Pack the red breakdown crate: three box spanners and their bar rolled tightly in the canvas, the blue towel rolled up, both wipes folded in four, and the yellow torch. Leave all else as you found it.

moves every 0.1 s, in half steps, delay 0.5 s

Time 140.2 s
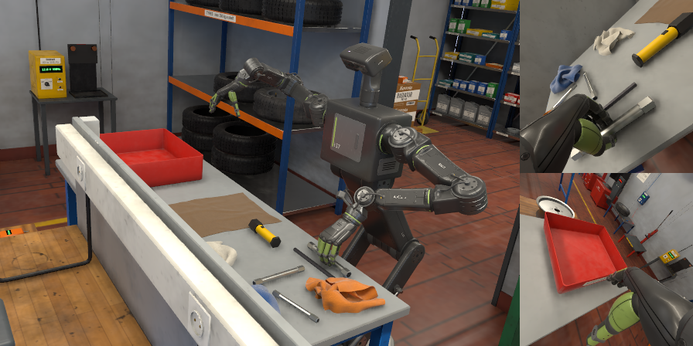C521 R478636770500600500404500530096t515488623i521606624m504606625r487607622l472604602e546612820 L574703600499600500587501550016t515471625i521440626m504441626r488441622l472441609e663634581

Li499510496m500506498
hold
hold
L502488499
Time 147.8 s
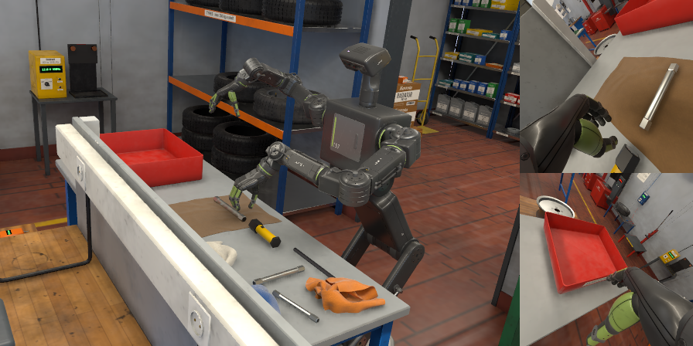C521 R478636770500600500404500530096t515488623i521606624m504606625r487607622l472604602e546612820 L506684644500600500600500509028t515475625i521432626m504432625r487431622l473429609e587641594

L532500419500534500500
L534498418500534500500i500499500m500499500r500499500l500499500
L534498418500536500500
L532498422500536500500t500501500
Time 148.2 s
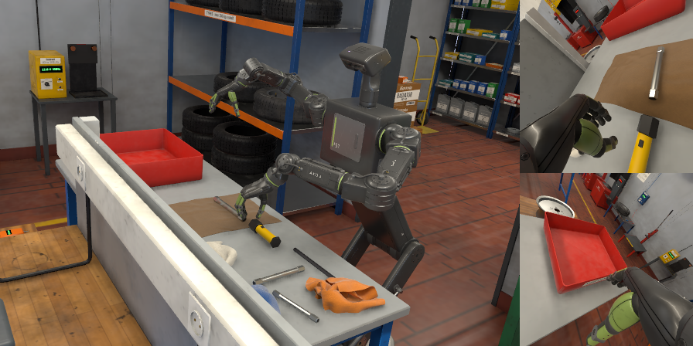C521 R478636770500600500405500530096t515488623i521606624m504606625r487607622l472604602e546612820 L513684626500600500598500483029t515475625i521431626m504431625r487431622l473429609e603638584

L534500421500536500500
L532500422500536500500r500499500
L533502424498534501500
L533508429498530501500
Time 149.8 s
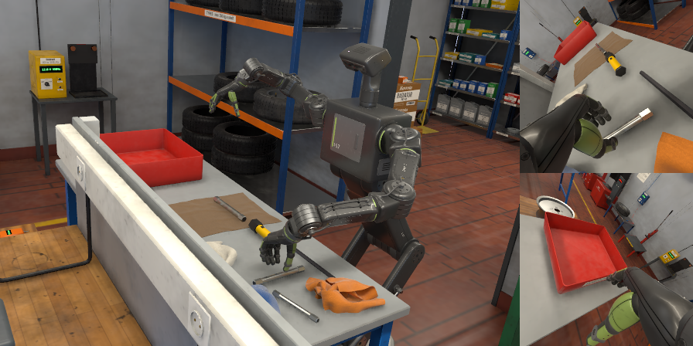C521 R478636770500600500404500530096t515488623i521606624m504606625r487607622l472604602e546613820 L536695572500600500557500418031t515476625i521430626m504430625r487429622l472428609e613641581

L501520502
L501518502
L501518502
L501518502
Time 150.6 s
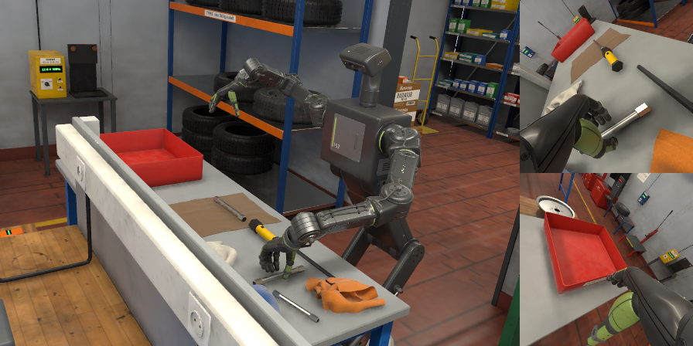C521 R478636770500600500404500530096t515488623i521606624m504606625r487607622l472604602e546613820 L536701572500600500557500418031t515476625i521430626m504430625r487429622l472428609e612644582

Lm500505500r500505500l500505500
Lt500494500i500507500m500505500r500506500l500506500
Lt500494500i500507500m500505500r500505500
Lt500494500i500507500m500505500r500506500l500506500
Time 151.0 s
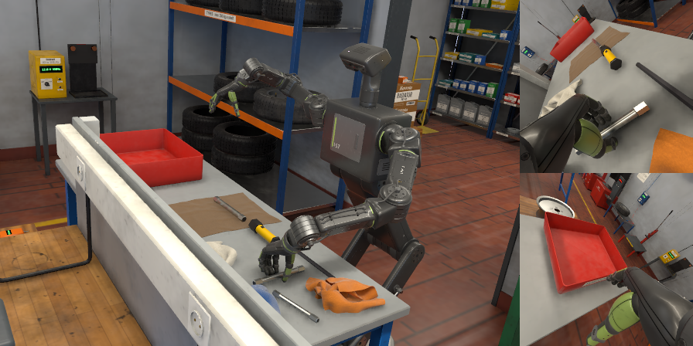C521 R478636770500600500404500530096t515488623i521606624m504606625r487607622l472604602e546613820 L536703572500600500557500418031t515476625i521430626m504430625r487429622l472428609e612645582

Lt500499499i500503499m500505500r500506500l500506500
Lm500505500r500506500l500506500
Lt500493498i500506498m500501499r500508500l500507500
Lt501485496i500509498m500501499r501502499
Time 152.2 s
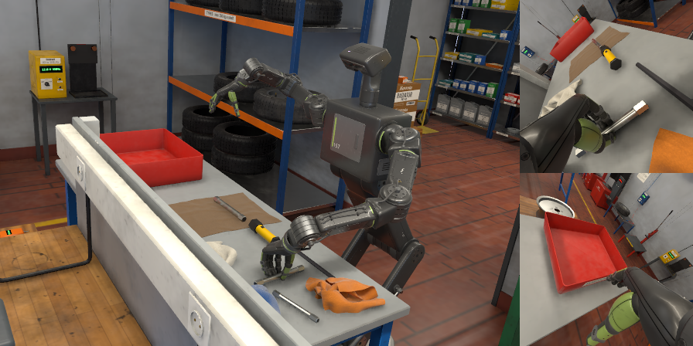C521 R478636770500600500404500530096t515488623i521606624m504606625r487607622l472604602e546613820 L536703572500600500557500418010t516467625i521442626m504442625r487443622l472446610e612645582

L501468504
L500454516501496502500
L498450530501490502500
L494450543500486500500e530482489
L490452554500484500500r501504498e522482490
L488460564500478500500e524484491
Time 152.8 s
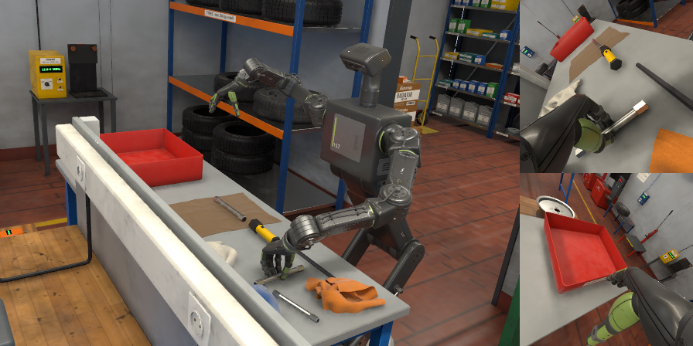C521 R478636770500600500404500530096t515488623i521606624m504606625r487607622l472604602e546613820 L536703572501600500557500418010t516467625i521442626m504442625r487443622l472446610e612644582

L484470569500474500500e521488494
L481476575501470502500e512492496
L481484575501468502500e506496498
L479492576501466502500e497496500
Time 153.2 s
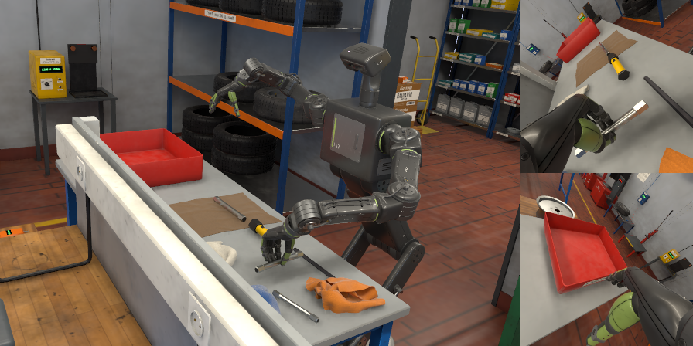C521 R478636770500600500404500530096t515488623i521606624m504606625r487607622l472604602e546612820 L535692578500600500562500422010t516467625i521442626m504442625r487443622l472446610e617641580

L478496577500466500500e486494501
L478496577502466499500e477494503
L476496579503464500500
L477498576501464502500
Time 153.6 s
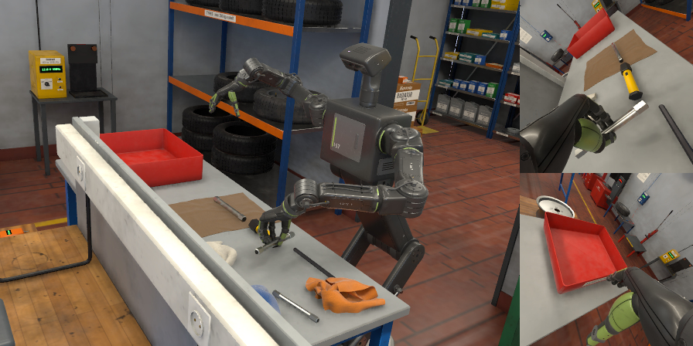C521 R478636770500600500404500530096t515488623i521606624m504606625r487607622l472604602e546612820 L531686591500600499574499432010t516467625i521442626m504442625r487443622l472446610e621638578

L478498577500464500500
L479496576500464500500
L478496575500464500500
L477498576500464500500
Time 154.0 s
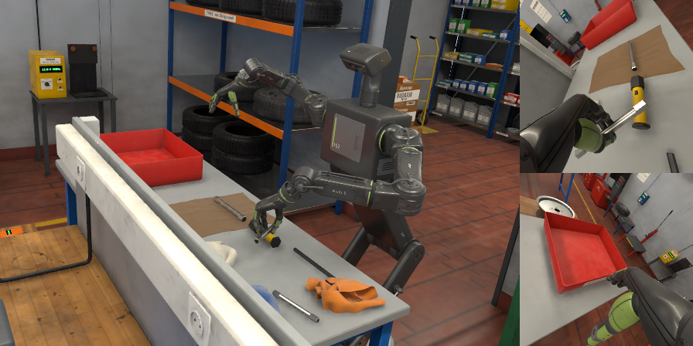C521 R478636770500600500404500530096t515488623i521606624m504606625r487607622l472604602e546613820 L525685610500600500590500456010t516467625i521442626m504442625r487443622l472446610e618637579

L478496577500466500500
L479496576500466500500
L479498576501464502500e425506553
L478498577501464502500
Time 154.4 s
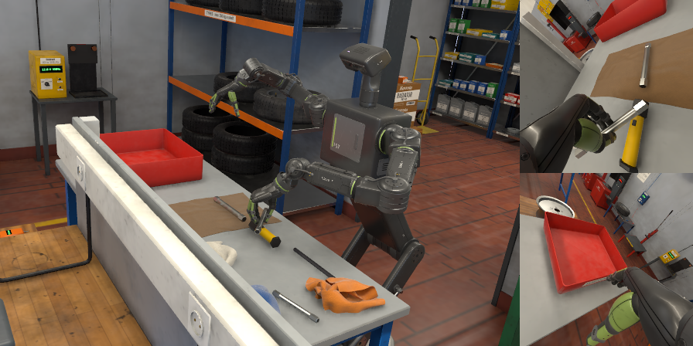C521 R478636770500600500405500530096t515488623i521606624m504606625r487607622l472604602e546613820 L520685627500600500598500481010t516467625i521442626m504442625r487443622l472446610e608638582

L477496576500466500500
L478498577500466500500
L480502573500468500500
L478508572500472500500
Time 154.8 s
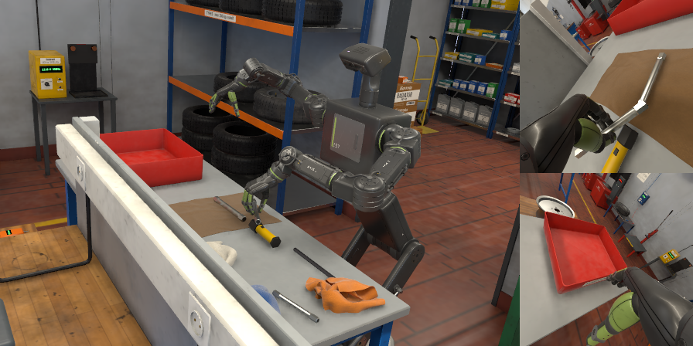C521 R477636770500600500405500530096t515488623i521606624m504606625r487607622l472604602e546613820 L514685644500600500600500507010t516467625i521442626m504442625r487443622l472446610e592642591

L480512568500476500500e449492580
L481520562500480500500e457480571
L480524552498484501500e467492568
L483526542498490501500
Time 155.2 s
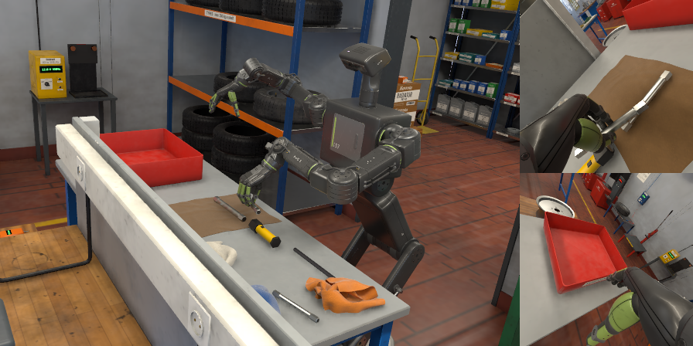C521 R477636770500600500405500530096t515488623i521606624m504606625r487607622l472604602e546613820 L508685660500600500594500533010t516467625i521442626m504442625r488443622l472446610e576643606

L488526533501494502500
L492526522501496502500e497524534
L497524513e500524523
L501522507
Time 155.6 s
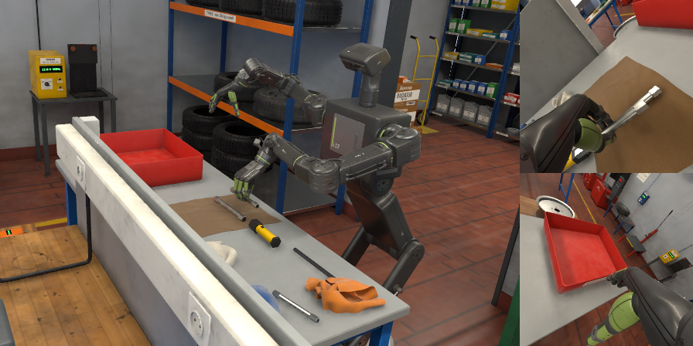C521 R478636770500600500405500530096t515488623i521606624m504606625r487607622l472604602e546613820 L504688674500600500587500549010t516467625i521442626m504442625r488443622l472446610e566643623

L501520502
L503518500
L503516500
L504510499
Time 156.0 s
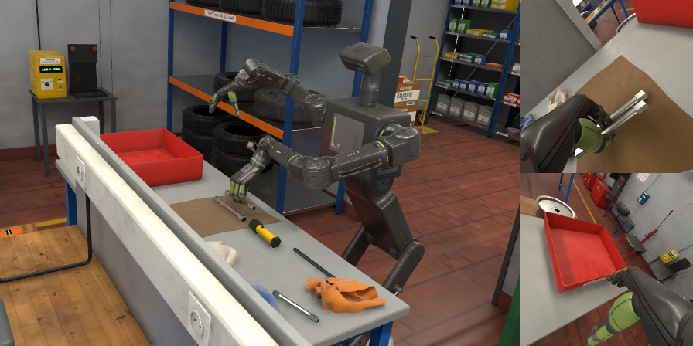C521 R478636770500600500405500530096t515488623i521606624m504606625r487607622l472604602e546612820 L500695683500600500583500556010t516467625i521442626m504442625r488443622l472446610e563646633

hold
hold
hold
hold
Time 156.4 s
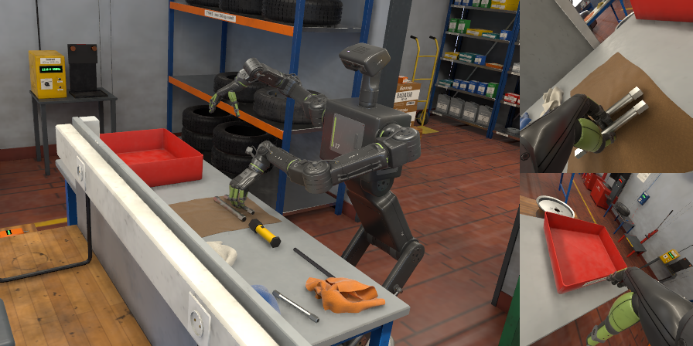C521 R478636770500600500404500530096t515488623i521606624m504606625r487607622l472604602e546613820 L499700684500600500583500556010t516467625i521442626m504442625r488443622l472446610e563649634

L502498499t500487496i499508497m500502499r500502499
Lt500497500i500502500m500501500r500501500
Lt500502500i500499500m500498500r500498500l500498500
Lt500503500i500497500m500496500r500496500l500496500
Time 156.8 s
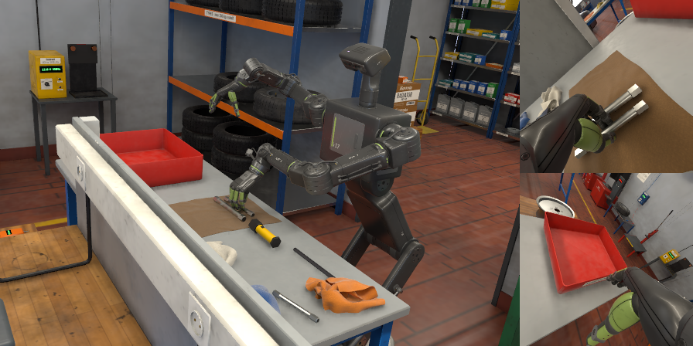C521 R478636770500600500404500530096t515488623i521606624m504606625r487607622l472604602e546613820 L499702684500600500583500556010t516467625i521442626m504442625r488443622l472446610e564650634

Lt500505499i500490500m500493500r500492500l499492500
Lt499503499i500493499m500492501l500492500
Lt499501499i500497499m500493501r500496500l500494500
Lt499499500i500502499m500495501l501494500
Lt500498500
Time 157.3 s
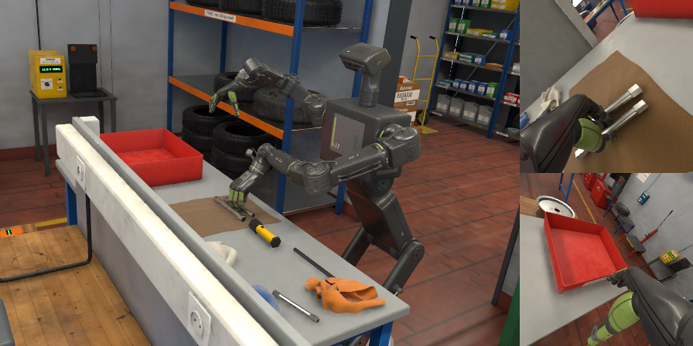C521 R478636770500600500405500530096t515488623i521606624m504606625r487607622l472604602e546613820 L499702684500600500583500556013t516469626i521441627m504442625r487443622l472446610e564650634

hold
hold
L504478499
L506458495m499500500
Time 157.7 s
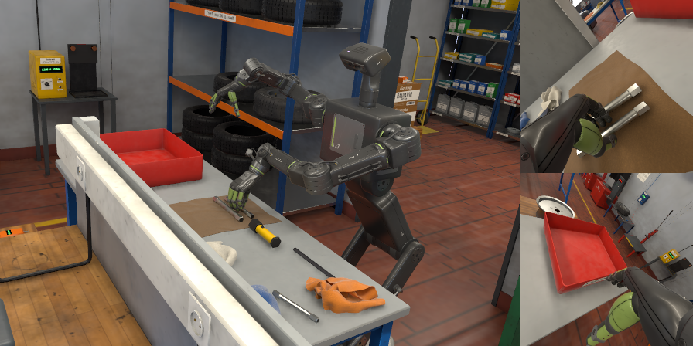C521 R478636770500600500404500530096t515488623i521606624m504606625r487607622l472604602e546613820 L499702684500600500583500556024t515472624i521434626m504434625r487436622l472437610e564650634

L515450483m500504500
L522452470
L530456458e509480457
L537458447e513468443
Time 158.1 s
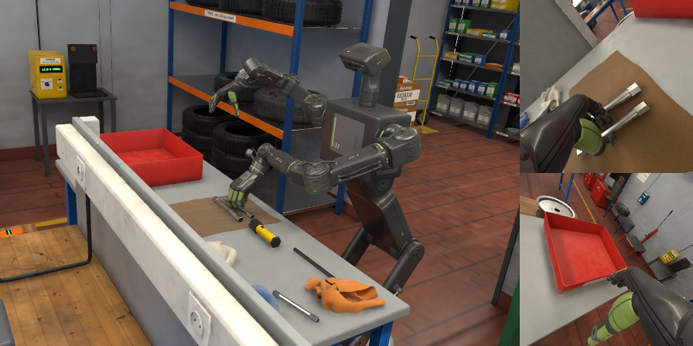C521 R478636770500600500404500530096t515488623i521606624m504606625r487607622l472604602e546613820 L499702684500600500583500556022t515470624i521436626m504432626r487436622l472433610e564650634

L545464435e523470433
L553472426t500501500i500499500r500499500l500499500e535480425
L557482421
L560490415m500499500r500498500
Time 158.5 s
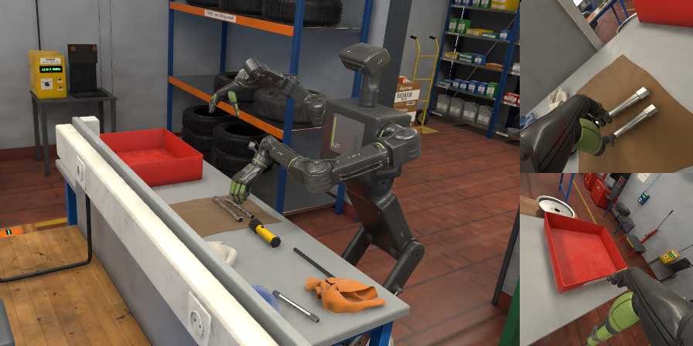C521 R478636770500600500404500530096t515488623i521606624m504606625r487607622l472604602e546613820 L502693681500600500583500556021t515470624i521436626m504434626r487436622l472433610e564647630

L561496414t500501500r500499500
L565498411t500501500i500499500m500498500r500499500l500499500
L565500411t500501500r500499500e581492429
L565500411t500502500i500498500l500498500e589486432
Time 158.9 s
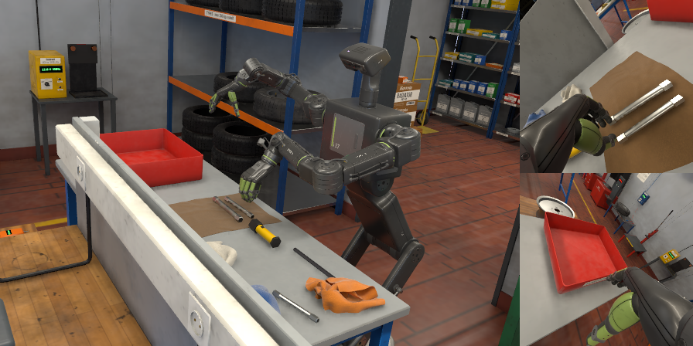C521 R478636770500600500404500530096t515488623i521606624m504606625r487607622l472604602e546613820 L511685667499600500583501556020t515470624i521436626m504435626r487436622l472433610e570641614

L565500411r500499500e597486439
L565500411m500499500r500498500l500498500
L565500409t500501500i500499500
L565500411t500501500i500499500m500498500
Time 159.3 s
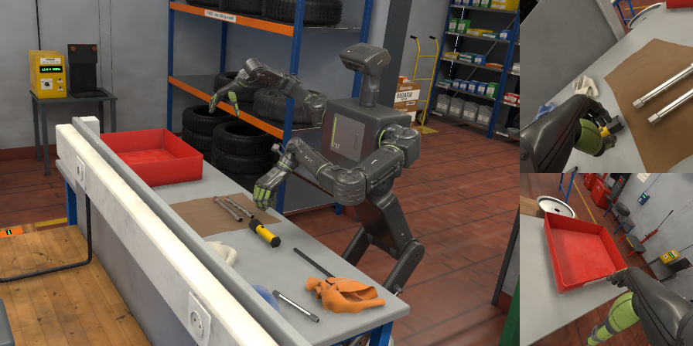C521 R478636770500600500404500530096t515488623i521606624m504606625r487607622l472604602e546613820 L524684648499600500583501556022t515472624i521435626m504434626r487434622l472432610e585642597

L561504414
L560506415t500501500i500499500r500499500l500499500
L555510422e606478494
L549518434e587478502
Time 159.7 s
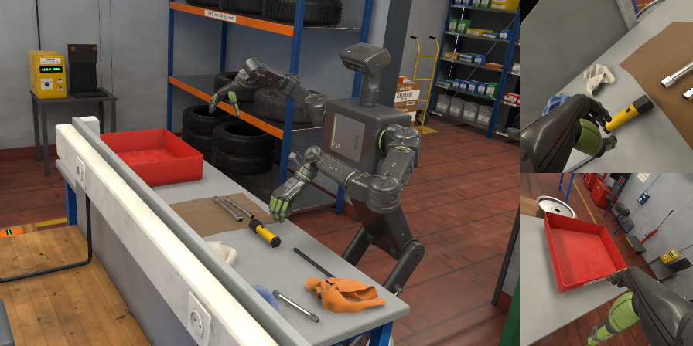C521 R478636770500600500404500530096t515488623i521606624m504606625r487607622l472604602e546612820 L538684629499600500583501556026t515473624i521433626m504433626r487433622l472430610e607639582

L540524444
L533530455
L522532467
L515532477
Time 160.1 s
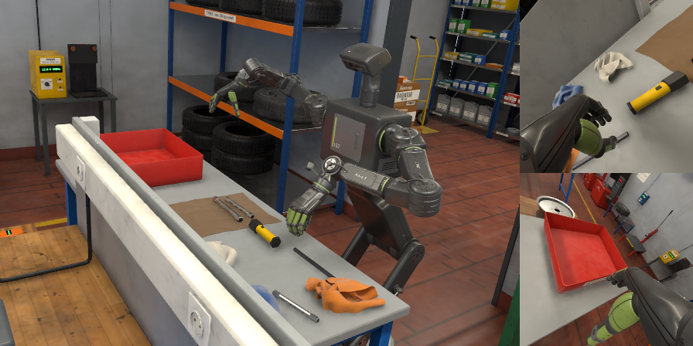C521 R478636770500600500404500530096t515488623i521606624m504606625r487607622l472604602e546612820 L552685610500600500583501556028t515474624i521432626m504431626r487431622l472430610e633636577

L510530487
L506526495
L503522497500500500500
L502522499
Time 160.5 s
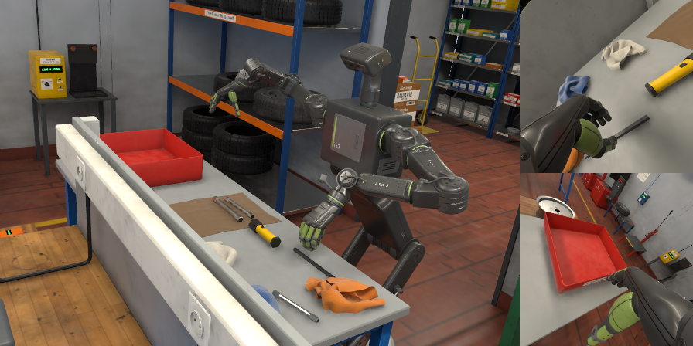C521 R478636770500600500405500530096t515488623i521606624m504606625r487607622l472604602e546612820 L561690598500600500583501556028t515475624i521431626m504431626r487431622l472429610e650633577

L500522500
L501522502
L502512499
hold
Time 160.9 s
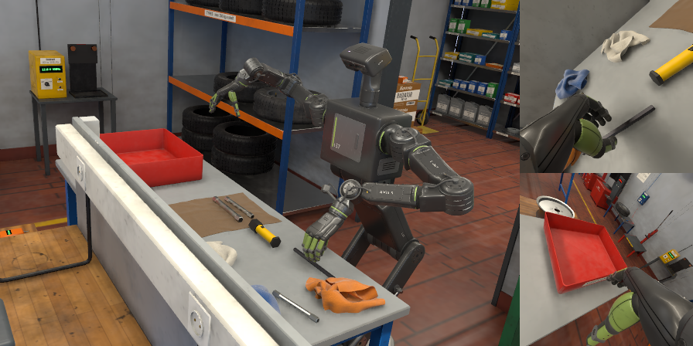C521 R478636770500600500404500530096t515488623i521606624m504606625r487607622l472604602e546612820 L563697594500600500583500556028t515475624i521431626m504431626r487431622l472429610e653634578

hold
hold
hold
L500500500
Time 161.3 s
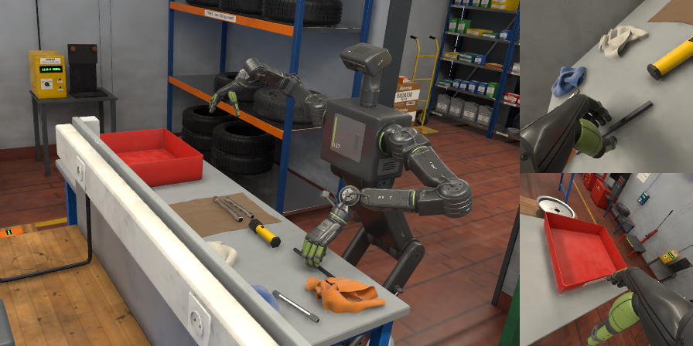C521 R478636770500600500404500530096t515488623i521606624m504606625r487607622l472604602e546613820 L563702594500600500583500556028t515475624i521431626m504431626r487431622l472429610e652636578

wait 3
Lt500495500i500506500m500506500r500506500l500505500
hold
Lt500495500i500506500m500506500r500506500l500505500
Lt500495500i500506500m500506500r500506500l500506500
Lt500496500i500506500m500506500r500506500l500506500
Lt500496500i500506500m500506500r500506500l500506500
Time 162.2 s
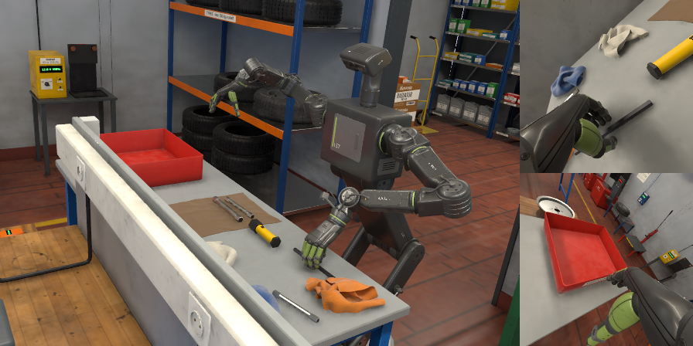C521 R478636770500600500404500530096t515488623i521606624m504606625r487607622l472604602e546613820 L563703594500600500583500556028t515475624i521432626m504432626r487431622l472429610e652636578

Lt500495500i500507500r500506500l501506500
Lt500495500i500507499m500500499r500506500l501506500
Lt500496499i500503499m500502499r500507500l500507500
L500500500t501492497i499504498m500503499
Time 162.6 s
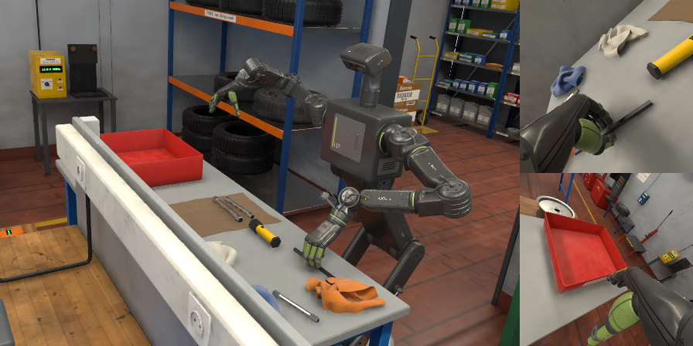C521 R478636770500600500404500530096t515488623i521606624m504606625r487607622l472604602e546612820 L563703594500600500583500556014t515468624i521439626m504439626r487439622l472436610e652636578

Lm500503499r501502499
Lt501490497i499505498m500504499r501503499l500503499
hold
Lr500501499
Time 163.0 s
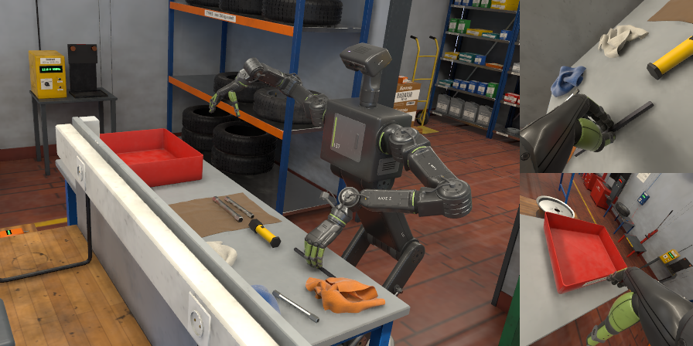C521 R478636770500600500404500530096t515488623i521606624m504606625r487607622l472604602e546612820 L563703594500600500583500556008t515466625i521444627m504443626r487445622l472443610e652636578

Lr500502499
L502492499
L500476500r500501500
L494464508
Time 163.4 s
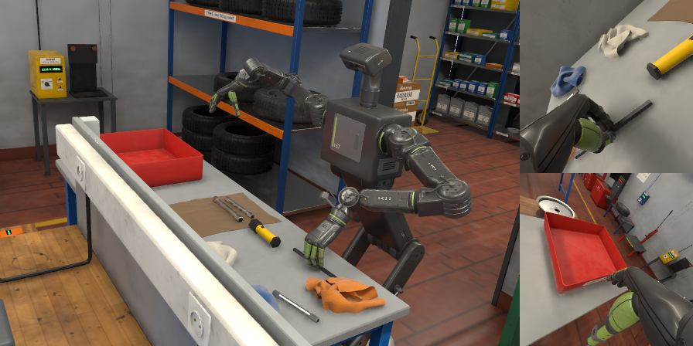C521 R478636770500600500404500530096t515488623i521606624m504606625r487607622l472604602e546613820 L563703594500600500583500556006t515465624i521445626m504445625r488448622l472449609e652636578

L485456520i500503499l501498500
L476456530t500496499r500501499
L468456539t500500502i500502501m500502501r500499500
L459458551r500499500e430500493
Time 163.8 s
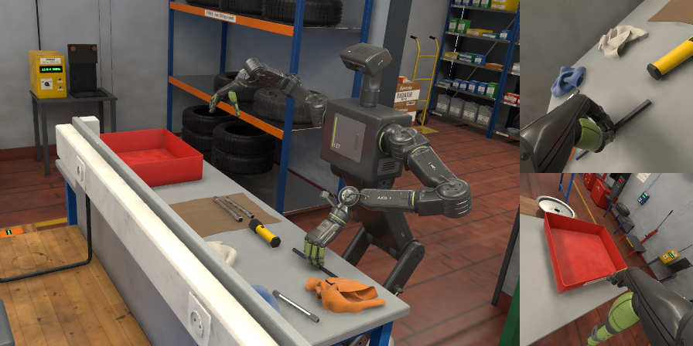C521 R478636770500600500404500530096t515488623i521606624m504606625r487607622l472604602e546613820 L563701594500600500583500556001t515462624i521446625m504447625r487450622l472450609e652636578

L451464563t500499501i500502500e411504495
L444474571498500501500t500495498i500504498m500502499e396508502
L444482571t501489496i500507498m500503499e395512511
L467490545t502485494i499509497m500504498e438512509
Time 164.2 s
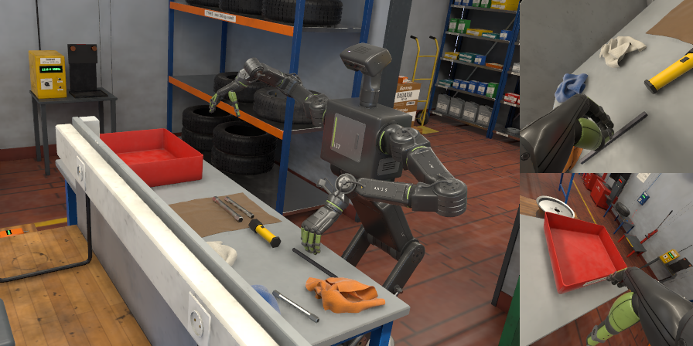C521 R478636770500600500405500530096t515488623i521606624m504606625r487607622l472604602e546612820 L558693599500600500583500556000t515458623i521448625m504448624r487450621l473448609e648635577

Lt501495499i500504499m500501500e483506504
Lt501497499
hold
Lt500497499i500502499
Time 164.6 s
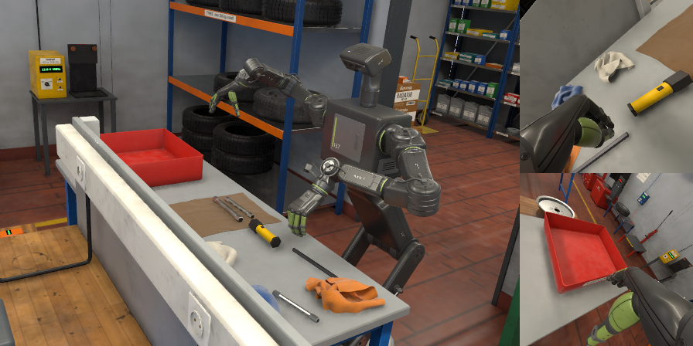C521 R478636770500600500405500530096t515488623i521606624m504606625r487607622l472604602e546613820 L547686613499600499583501556000t515459624i521448625m504450625r487449622l473448609e629636577

L500498500
Li500503499
Lt501496499
Li499504499
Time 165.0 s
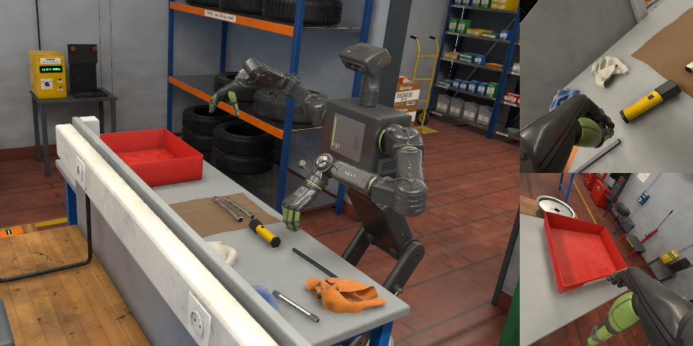C521 R478636770500600500404500530096t515488623i521606624m504606625r487607622l472604602e546612820 L544685617499600499583501556000t515458624i521449626m504451625r487449622l473448609e621637578

Lt501500500i500498501m500502498r500501500
Lt500515503i501482503m501508488r501507494l501502499
Lt500529504i497461502m502512469r503516476l507511489
Lt498544500i495455499m502508460r503514456l509518470
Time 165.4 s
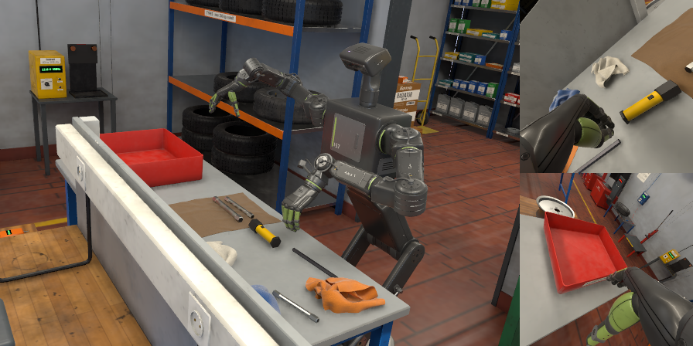C521 R478636770500600500404500530096t515488623i521606624m504606625r487607622l472604602e546612820 L544685617499600499583501556000t515458624i522448626m504451625r487449622l473448609e621637578

Lt500539497i494465497m501498463r501504454l505512458
Lt501528495i496480495r500497472l500502464
Li498489497
Lm500498498r500500498
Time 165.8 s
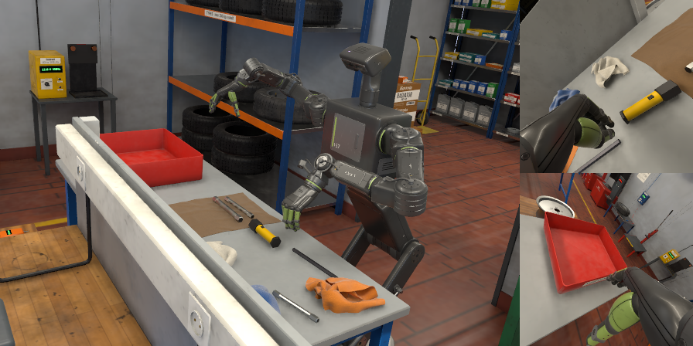C521 R478636770500600500404500530096t515488623i521606624m504606625r487607622l472604602e546612820 L544685617499600499583501556000t515461625i522446627m504453622r488451621l473448609e621637578

Lm500499499r500498497l500499497
hold
hold
hold
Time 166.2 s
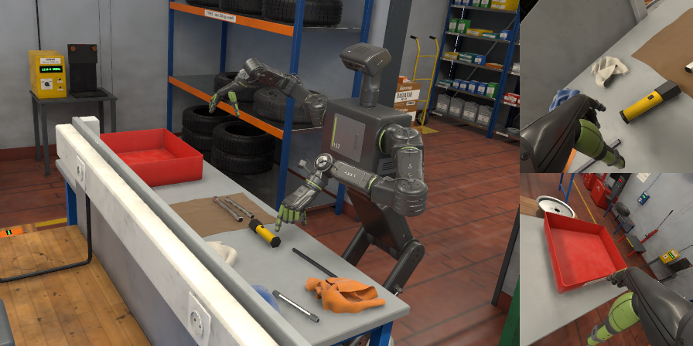C521 R478636770500600500404500530096t515488623i521606624m504606625r487607622l472604602e546612820 L544685617499600499583501556065t515508624i516399625m506458576r490462570l479463564e621637578

hold
hold
hold
hold
hold
